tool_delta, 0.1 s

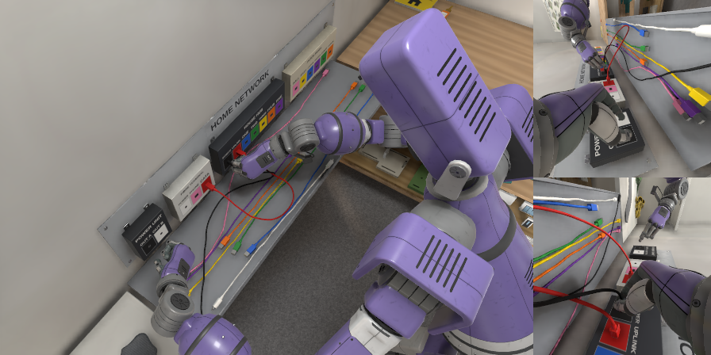R -114 961 703, -66 59 46, -57 0 -82, 0, tips 17 40 124, 18 54 126, 7 44 65, -10 41 57. L -284 957 431, -69 53 49, -57 0 -82, 11, tips 15 -28 124, 15 -66 126, 7 -44 75, -10 -40 66. Base. Camera 1077, -3 82 57, 100 3 0

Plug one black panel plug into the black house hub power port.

R490496511501499500500t499514495i502485494m500500498r500500499 L500500502500500500499t500500500i500500500m500500500r500500500 B500500500
